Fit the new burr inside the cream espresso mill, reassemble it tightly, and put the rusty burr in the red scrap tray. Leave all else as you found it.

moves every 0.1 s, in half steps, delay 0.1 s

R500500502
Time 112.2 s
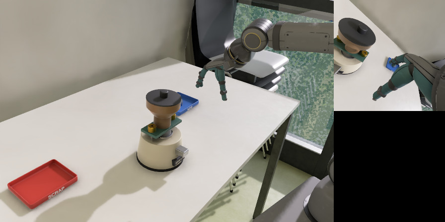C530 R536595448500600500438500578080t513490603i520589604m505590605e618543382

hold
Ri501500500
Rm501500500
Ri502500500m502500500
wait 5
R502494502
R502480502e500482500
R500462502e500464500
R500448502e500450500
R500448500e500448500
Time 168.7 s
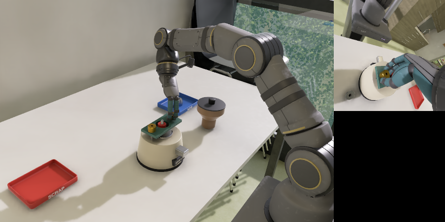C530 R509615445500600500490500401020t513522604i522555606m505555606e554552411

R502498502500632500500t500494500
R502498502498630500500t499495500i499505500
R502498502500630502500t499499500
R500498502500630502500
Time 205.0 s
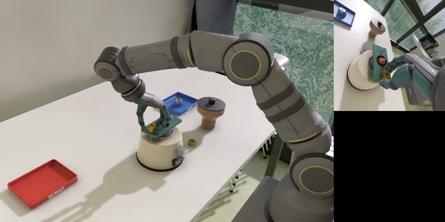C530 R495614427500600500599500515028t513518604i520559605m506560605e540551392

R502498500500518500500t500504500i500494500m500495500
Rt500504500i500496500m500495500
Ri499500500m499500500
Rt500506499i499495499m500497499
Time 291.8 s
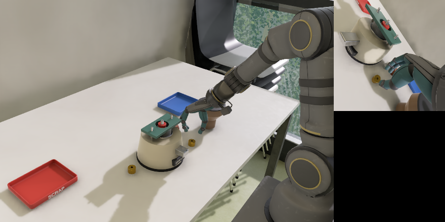C530 R528635454500600500405500531025t513520604i520558605m506558605e570536393

R500520500502496500500
R500508500
hold
R500502500
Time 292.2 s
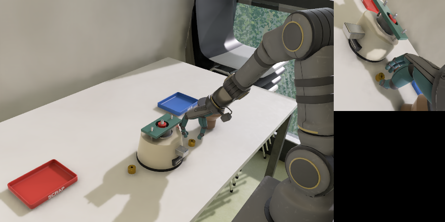C530 R528638454500600501404500529030t513518605i520561605m506561605e569537395

hold
hold
hold
R500510500
R500522500t500503500i500497500m500497500
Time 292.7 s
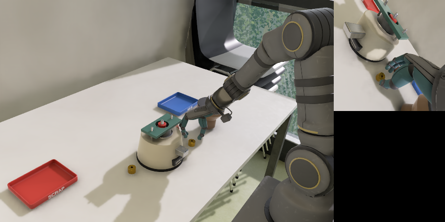C530 R528639453500600501404500529031t513518605i520561605m506561605e569537395

R500530500t500504499i500498499m500498499
R500530500t500510498i499495499m500495499
R500520500t500502500i500499500m500499500
R500510500t500507499i500496500m500497500
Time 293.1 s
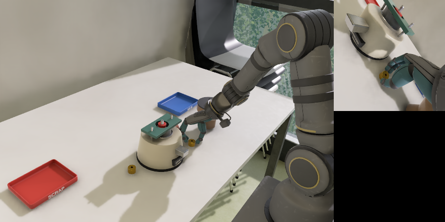C530 R528644453500600500404500530020t513524604i520557605m506558605e568538398

Rt500496501i500501501m500500501
Rt500500501i500499500m500498500
R500500500t500497500i500501500m500496500
Rt500499500m500495500
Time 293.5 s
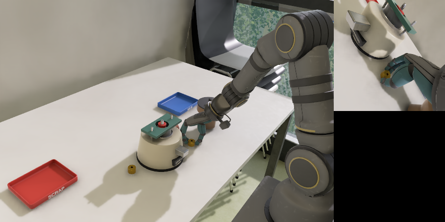C530 R528644453500600501404500529021t513523605i520557605m506557605e568539398

Rm500495500
Rt500503500i500499500m500499500
Rt501511497i500495499m500497498
Rt501518495i499492498m499495497
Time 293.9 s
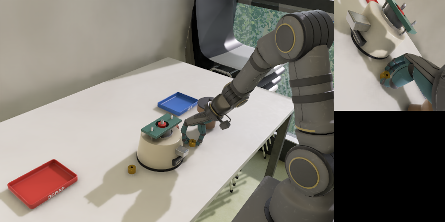C530 R528644453500600501404500529020t513522604i520557605m506554605e568539398

Rt501519494i499492498m499492496
Ri499493498m499490496
R500492500t500513496i499494498m500491496
R500484500t500510497i499496499m500492497
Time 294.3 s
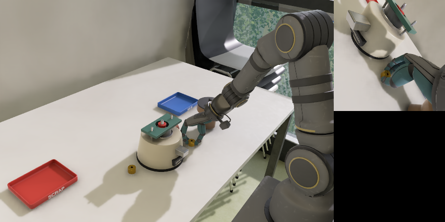C530 R528644453500600501404500529015t513526604i520554605m505554605e568539398

R500478502
R500478502
R500484502m500493498
hold
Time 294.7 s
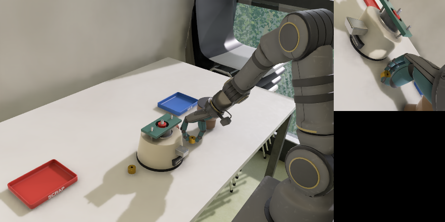C530 R528640453500600501404500529016t513525604i519555605m505554605e569537396

hold
hold
R498486500498488500500
R498470500498470500500
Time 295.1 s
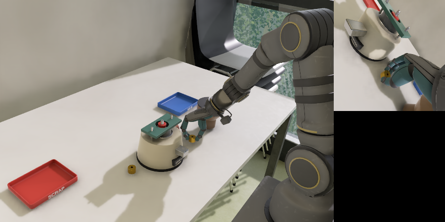C530 R528640453500600500404500529016t513526604i519555605m505554605e569537396

R498442502500444500500
R500422500500422500500
R500404498500402500500t499511497i500495499m500492497
R501398492498392500500t499513496i500494498m500491496
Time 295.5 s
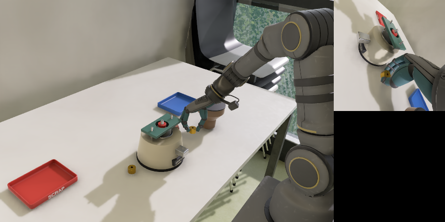C530 R527627453500600501401500486016t513526604i519555605m505554605e569537397

R499400486498386500500t499515495i499493498m500490496
R495408480498384500500t500516495
R488430465500382500500
R481452453500382500500
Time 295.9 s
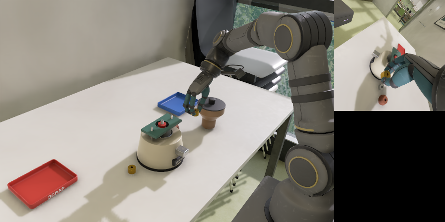C530 R527612450500600500427500431016t512525604i520554604m506554605e568539400

R463476453498382500500
R444490468498384500500
R426500493498390500500e423560539
R421504512500400500500
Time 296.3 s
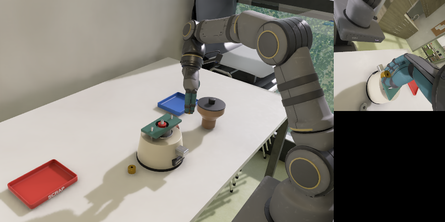C530 R519608444500600500500500400016t512525604i519554604m506554605e557546406

R437508515500424500500
R459510511500450500500
R481508507500472500500
R492506503500484500500
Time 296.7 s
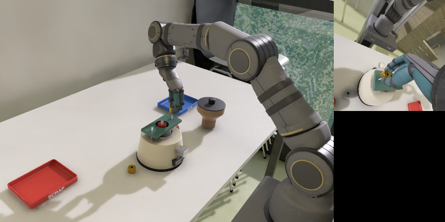C530 R510609446500600500535500406016t512525604i519554604m506554605e549555410

R496502504t501510497i500497499m499492497
R498500502500496500500
hold
R500500500
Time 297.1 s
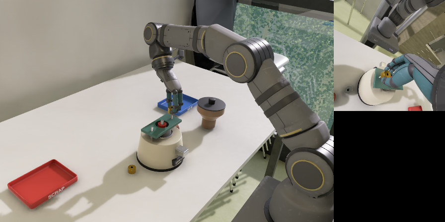C530 R509610446500600500540500408016t513525604i520554604m505554605e547557411

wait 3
R500502500500500502500
R502508498500500504500
R502512498
R502516500
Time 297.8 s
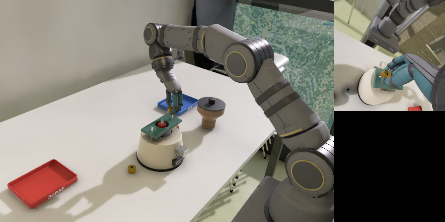C530 R509611446499600500540500409016t513525604i520554604m505554605e548557411

R500516500
R500516500
R500510500
hold
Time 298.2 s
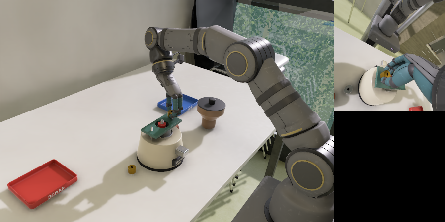C530 R509613446499600500540500409016t513525604i520554604m505554605e547557411

hold
R500500500t499511497
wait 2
R500500500500544502500m500493497
R502500500500588502500
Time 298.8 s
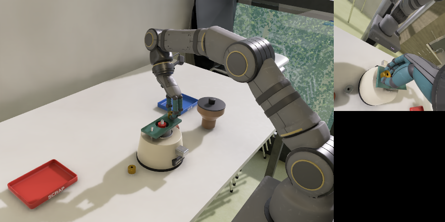C530 R509614446499600500540500409016t513525604i520554604m505554605e547557411

R502500500500622500500
R500500500500630500500
R500500500500632500500
R500500498500630500500e551436437
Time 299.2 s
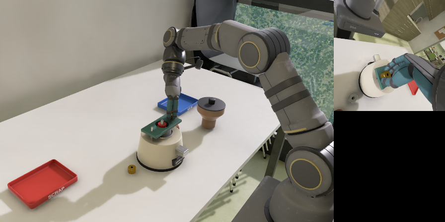C530 R509614446499600501470501405016t512525604i520554604m505554605e557547406

R500500498500630500500
R498500500500630502500t501513496m499492497
R500500500500630502500t502516495i499496499m499491496
R500500500500630500500t502517494i499495499m499490496
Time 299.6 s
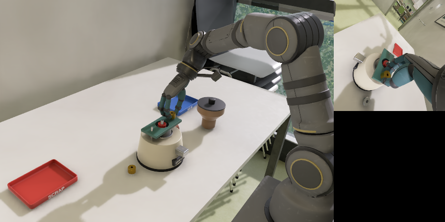C530 R509614445499600502410500456016t512525604i520553604m505554605e567537393

R500500500500626500500
R500500500500622500500t502517494i499494499m500489496
R500500500500606500500
R498500500500586500500
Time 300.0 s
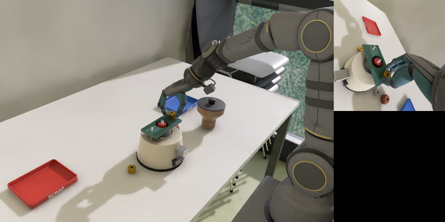C530 R509614445501600501405501531015t512526604i520554605m505555605e576532381

R498500500500572500500
R498500500500566498500
R498500500500566498500
R498500502502568498500
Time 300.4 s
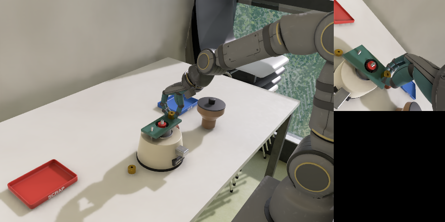C530 R509614445501600500429501570015t512526604i520554605m505555605e578532378

R498500502502570498500
R500500502502578498500
R500500502502596498500
R500500504502616498500
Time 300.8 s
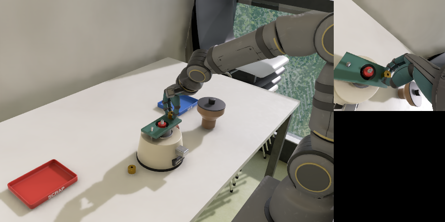C530 R509614445501600499466501594015t512526604i520554605m505555605e575532379

R498500504502628496500
R500498504500632496500
R500498504500632498500
R500500502500630498500
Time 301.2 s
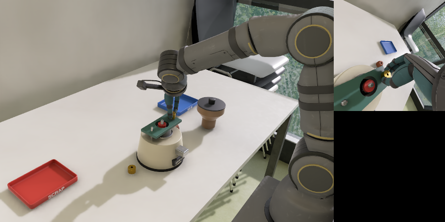C530 R509614445501600499532501595015t512526604i520554605m505555605e564535383

R500500502500630498500
R500500502500630498500t503516495m500488495
R502500502500630500500
R502498502500622500500
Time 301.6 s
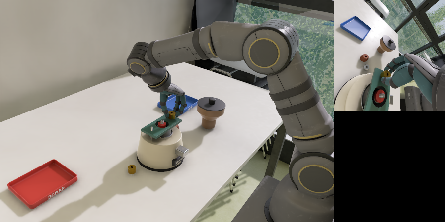C530 R509614446500600498595500533015t513526604i520553605m505554605e546547394

R500498502500596500500
R500500502498562498500t501511497i499496499m499493497
R500500500500524500500t500502499i500499499m500498499
R500500500500500500500t500499500i500501500m500501500
